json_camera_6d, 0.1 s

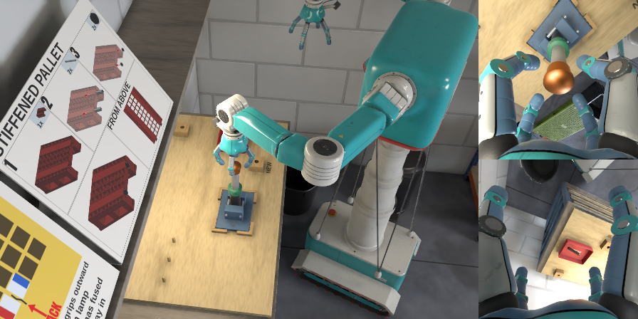R 249 -436 1771, 0 67 74, -49 65 -58, 126, tips 0 -73 123, 72 0 123, 0 72 123, -72 0 123. L -15 11 1505, 1 67 74, 15 -73 66, 58, tips 0 36 123, 36 0 123, 0 -35 123, -36 0 123. Base. Camera 1388, 0 -67 -74
{"right": {"position": [0.249, -0.436, 1.771], "rotation": [0.873, 0.360, -0.329, -0.488, 0.651, -0.582], "gripper": 0.126, "thumb": [0.000, -0.073, 0.123], "index": [0.072, 0.000, 0.123], "middle": [0.000, 0.072, 0.123], "ring": [-0.072, 0.000, 0.123]}, "left": {"position": [-0.015, 0.011, 1.505], "rotation": [-0.989, -0.108, 0.105, 0.151, -0.733, 0.663], "gripper": 0.058, "thumb": [0.000, 0.036, 0.123], "index": [0.036, 0.000, 0.123], "middle": [0.000, -0.035, 0.123], "ring": [-0.036, 0.000, 0.123]}, "base": [0.000, 0.000, 0.000]}

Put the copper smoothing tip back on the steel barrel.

{"right": {"position": [0.249, -0.437, 1.771], "rotation": [0.873, 0.361, -0.328, -0.488, 0.651, -0.582], "gripper": 0.126, "thumb": [0.000, -0.073, 0.123], "index": [0.072, 0.000, 0.123], "middle": [0.000, 0.072, 0.123], "ring": [-0.072, 0.000, 0.123]}, "left": {"position": [-0.007, -0.010, 1.481], "rotation": [-0.989, -0.109, 0.105, 0.151, -0.732, 0.664], "gripper": 0.064, "thumb": [0.000, 0.040, 0.123], "index": [0.041, 0.000, 0.123], "middle": [0.000, -0.040, 0.123], "ring": [-0.040, 0.000, 0.123]}, "base": [0.000, 0.000, 0.000]}
